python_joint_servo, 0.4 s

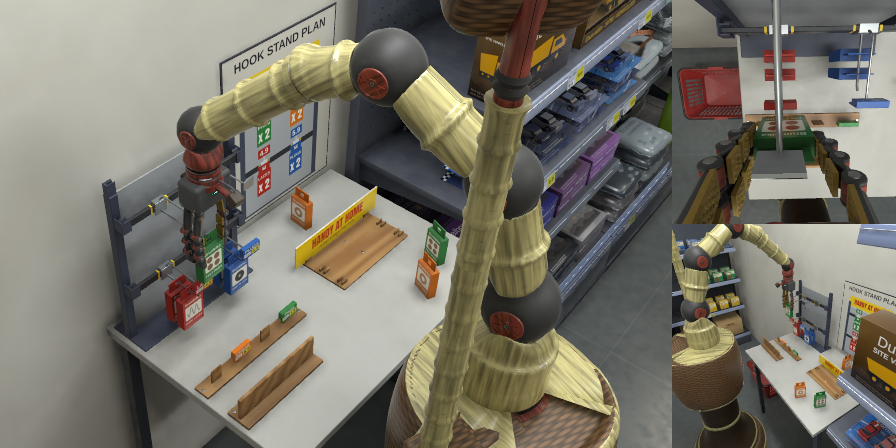R joints -28 18 30 83 -1 50 9, 567 288 309, 0 -1 -100, 34 -94 1, 57. Torso joints 304. Camera -554 788 1447, 61 -44 -66, -54 -84 6
arm.servo_j([-0.493, 0.311, 0.524, 1.442, -0.009, 0.864, 0.152])
arm.gripper.move(0.057)
torso.move(0.304)

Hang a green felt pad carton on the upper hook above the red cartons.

arm.servo_j([-0.497, 0.322, 0.517, 1.426, -0.006, 0.872, 0.179])
arm.gripper.move(0.055)
